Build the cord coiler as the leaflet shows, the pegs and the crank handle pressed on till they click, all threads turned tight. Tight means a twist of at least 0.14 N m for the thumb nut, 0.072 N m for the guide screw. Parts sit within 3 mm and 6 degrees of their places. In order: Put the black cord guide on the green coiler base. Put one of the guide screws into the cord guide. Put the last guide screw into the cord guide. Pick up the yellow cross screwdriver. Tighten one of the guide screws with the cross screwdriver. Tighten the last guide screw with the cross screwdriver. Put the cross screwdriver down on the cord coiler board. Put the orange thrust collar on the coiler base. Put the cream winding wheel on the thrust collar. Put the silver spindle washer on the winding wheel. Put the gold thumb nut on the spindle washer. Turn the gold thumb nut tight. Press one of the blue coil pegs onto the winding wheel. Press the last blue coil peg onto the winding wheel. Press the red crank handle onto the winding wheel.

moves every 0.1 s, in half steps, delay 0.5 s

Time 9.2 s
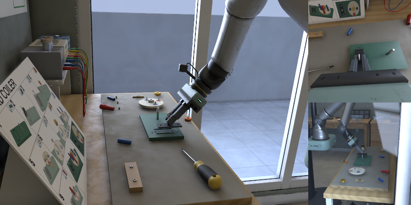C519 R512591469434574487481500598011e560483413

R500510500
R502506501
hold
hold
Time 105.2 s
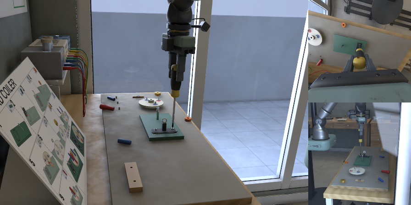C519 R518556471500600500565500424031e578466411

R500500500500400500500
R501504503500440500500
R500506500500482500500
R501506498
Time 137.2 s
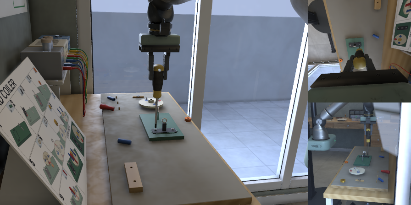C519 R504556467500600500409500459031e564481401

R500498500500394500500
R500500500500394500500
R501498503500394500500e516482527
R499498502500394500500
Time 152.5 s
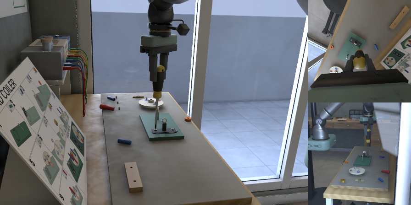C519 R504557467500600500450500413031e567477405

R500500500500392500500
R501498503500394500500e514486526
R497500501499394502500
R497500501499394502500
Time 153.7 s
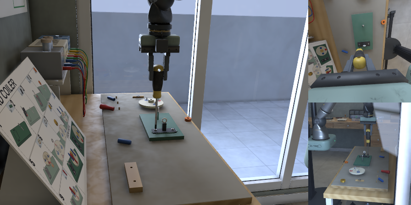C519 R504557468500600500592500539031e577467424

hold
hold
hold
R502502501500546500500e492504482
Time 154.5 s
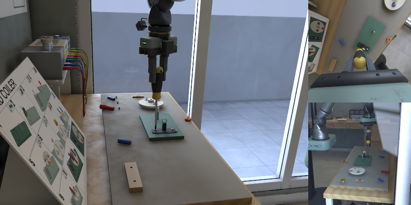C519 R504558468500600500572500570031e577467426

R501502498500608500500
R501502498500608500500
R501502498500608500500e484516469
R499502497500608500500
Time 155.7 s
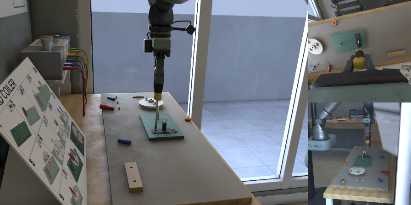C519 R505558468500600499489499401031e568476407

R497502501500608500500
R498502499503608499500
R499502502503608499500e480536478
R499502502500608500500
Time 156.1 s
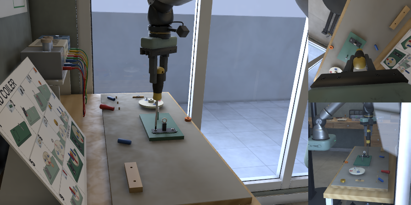C519 R504558467500600500419500441031e564481401

R499502502501606498500e479538482
R499502502501606498500
R501502503501608498500
R501502503500608500500e483536488
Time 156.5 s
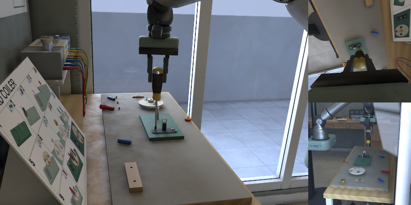C519 R504558467500600500402500521031e559489396

R502502501501608498500
R500502500501608498500
R502502501501608498500e486534491
R502502501500608500500
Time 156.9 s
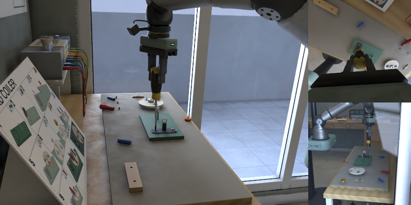C519 R504558468500600500450500586031e555496394

R502502501500600500500e487530495
R502502501500562500500
R500502500500522500500
hold
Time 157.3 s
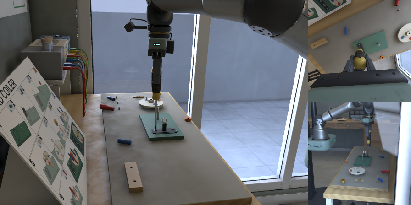C519 R504558468500600500530500595031e552503391

hold
R500494500500496500500
R500488500500492500500
R500488500500494500500
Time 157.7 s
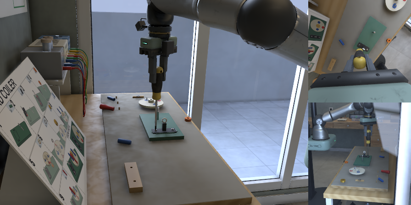C519 R504558468500600500571500571031e550507391

hold
hold
hold
R500488500
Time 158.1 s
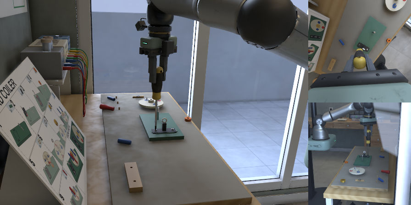C519 R504557468500600500569500573031e551506391

R500478500500492500500
R502482501500452500500
R500492500500412500500e511476506
R500496500500396500500e511476506
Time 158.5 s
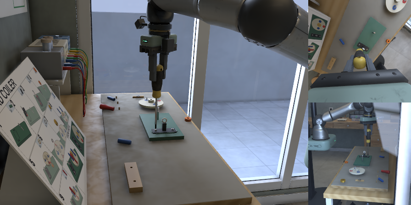C519 R504556468500600500568500573031e551506391

R500498500500394500500
R500496500500394500500
R500496500500392500500e516470510
R500498500500392500500
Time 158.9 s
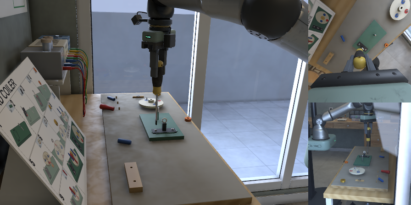C519 R504553468500600500538500593031e552502392

R500498500500392500500
R500496500500394500500e518466515
R500496500500394500500
R500498500500392500500e517470517
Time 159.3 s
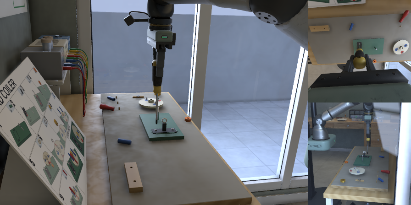C519 R504552468500600500457500590031e556495394

R502496501500392500500
R500498500500392500500
R500496500500394500500e520472522
R500496500500394500500
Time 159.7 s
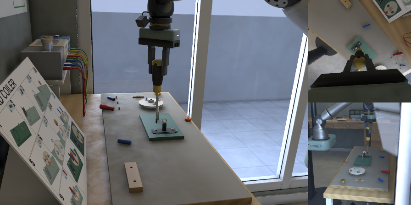C519 R504552468500600500404500529031e560487397

R498498499500392500500
R500496500500392500500e519476524
R501496498500394500500
R500498500500394500500
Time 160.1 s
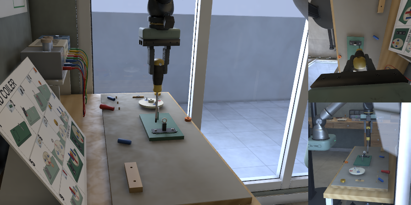C519 R504552468500600500414500448031e565480402

R501498503500394500500e517480525
R500496500500392500500
R501496498500392500500
R500496500500394500500e517484523
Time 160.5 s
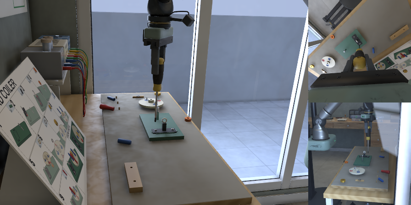C519 R504551468500600500481500402031e569474408

R500496500499402502500
R500488500500440500500
R502476501500480500500
R501462496502496501500
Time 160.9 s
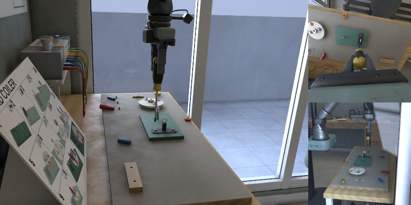C519 R504550468500600500560500420031e573470414

R504454495504496499500
R511472483510492495500
R518500468518488492500
R526520458522484491500e523492449
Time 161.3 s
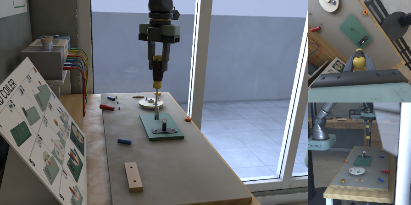C519 R504548468500600500590500457031e576467418

R529532455527482490500e523494442
R528540453529480489500
R530540453529480491500
R530538453530480494500
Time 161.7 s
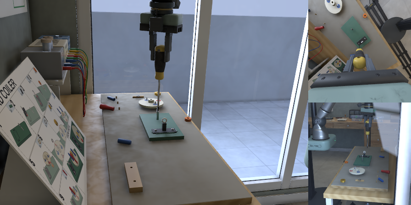C519 R507542464503600508593500462031e580464413

R528536453530480494500
R526538452530480494500
R526538452531480496500
R526536452530480498500e523520423
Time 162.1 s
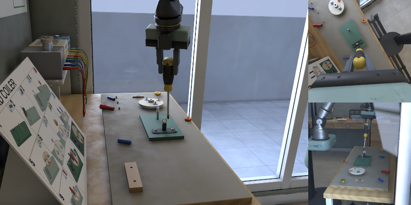C519 R513551454507595530597500477031e586463401

R524536451530480498500
R524536451530480500500
R524536451529480502500
R524534451531480503500
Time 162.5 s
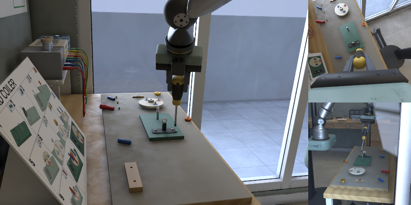C519 R519559444504585552600500493031e591464388

R525536449531480503500
R525534449530480504500e546574402
R523534449530480506500
R523536447527482508500
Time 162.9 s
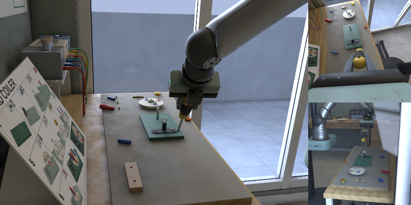C519 R524567433494571570600500509031e597472369

R523538449521486506500
R520538456514490503500
R516536467508494503500
R511528483
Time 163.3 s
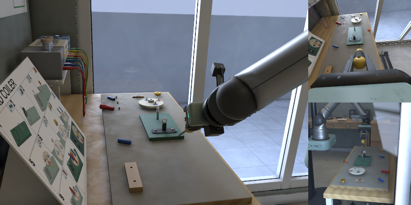C519 R530575421479552583597500524031e607487347

R503518492
R501508498
hold
hold
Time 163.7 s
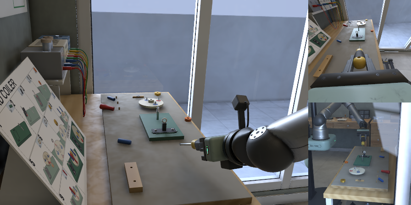C519 R534583411470541586595500532031e616501336

hold
R501506498499500497507
R502514494
R503524492
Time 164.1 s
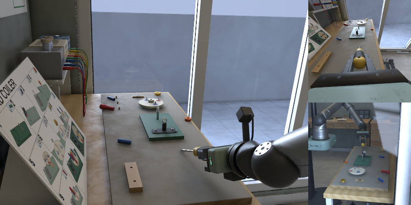C519 R534586410470540587595500533031e616503335

R504534489498502499507
R504540489
R503540491e498534487
R503534492e500532487
R502526494e496518494
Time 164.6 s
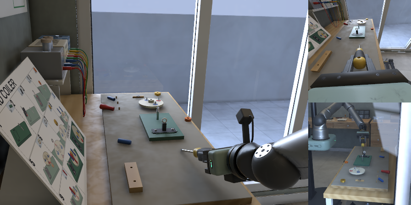C519 R535588410470540587594499533032e616505335

R501518498e494510498
R500510500e496508499
hold
hold
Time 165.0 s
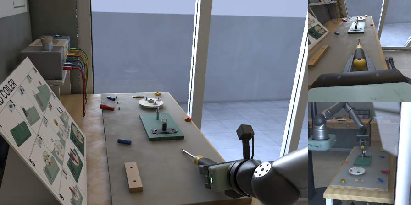C519 R536596407471540587595499532032e615512332

R500500500499498502520
hold
R500500500498500499500
hold
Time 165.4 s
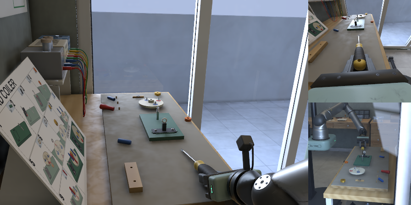C519 R536599407471540587595499532032e614514331

hold
hold
R501490498
R500480500
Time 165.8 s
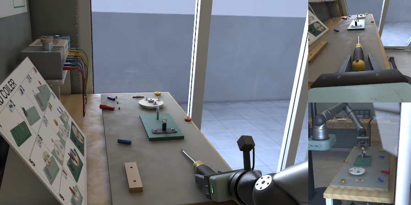C519 R536599407470541586595500532052e615514331

R496472518498498499500
R488470538498494499495
R479476565496492499500
R472484585492490497493
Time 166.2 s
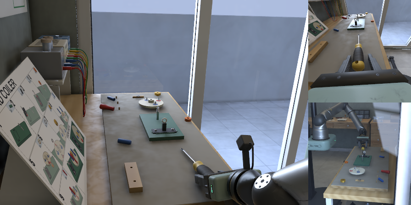C519 R536599407471541586595500532052e615513332

R470488595492488497500
R470490595492488497497
R470490595493488495500
R469490597493488495500
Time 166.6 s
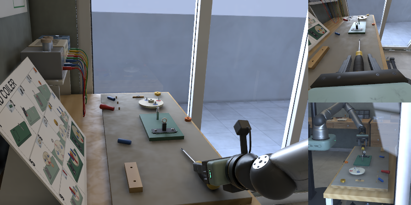C519 R533593415468543584593500536047e613508334

R470490595492488497500
R469490597492488497500
R472490596493488495500
R479490594493488495500
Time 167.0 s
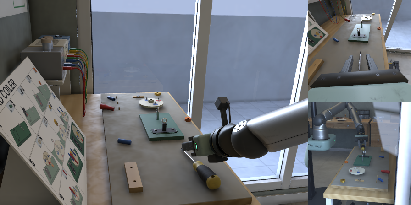C519 R526590437462549578590499544040e600510337

R495490592492488497500e422524551
R514490592493488495500e427520555
R534490589495488496500e430520564
R546490586495488496500e431520567
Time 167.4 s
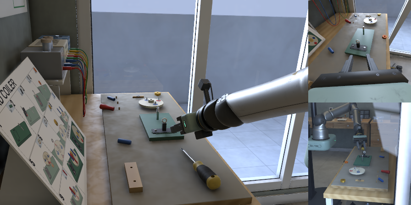C519 R520588459457555572586499552040e582515345

R546492585493488495500
R545498582493490495500
R534512572496492499500
R521526559498496499500
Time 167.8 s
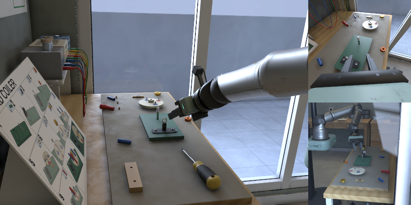C519 R523586479453560565581499559040e565519358

R509530539
R503524522
R499514508
R499504502
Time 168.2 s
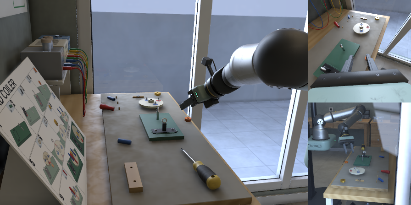C519 R532586497450564558576500565040e551523377

hold
hold
R500506500
R500512500500498500500
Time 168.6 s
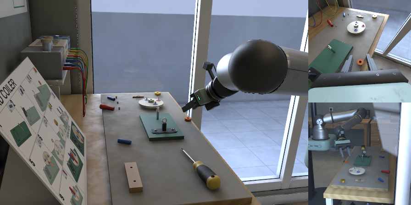C519 R533591503450564558575500566040e547528384

R500522500
R501530498
R501530498
R500524500
R500516500
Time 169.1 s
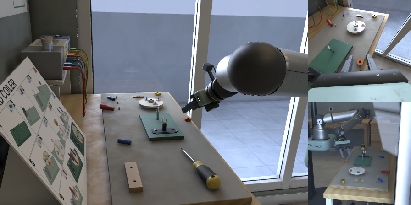C519 R533593503449564558575500566040e546529384

R500508500
R500504500
hold
hold
